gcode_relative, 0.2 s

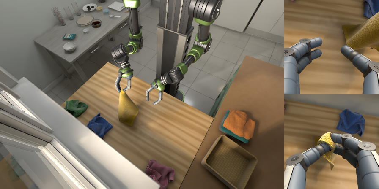R 509 -26 1079, 70 10 -71, 24 -97 11, 0, tips 0 -6 142, 12 6 144, -12 6 144. L 418 135 969, 74 -2 -67, 3 -100 6, 33, tips 0 25 145, 12 -25 146, -12 -25 146. Base. Camera 820 407 1833, -40 -35 -85, -57 82 -7

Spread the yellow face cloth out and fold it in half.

T2 G91 G1 X-1.3 Y-20.0 Z-5.3 A-0.2 B-0.3 C-1.7 S22.1
T2 M100 (thumb) 0.0 1.1 1.0
T2 M100 (index) 0.0 -0.6 0.3
T2 M100 (middle) 0.0 0.3 0.3
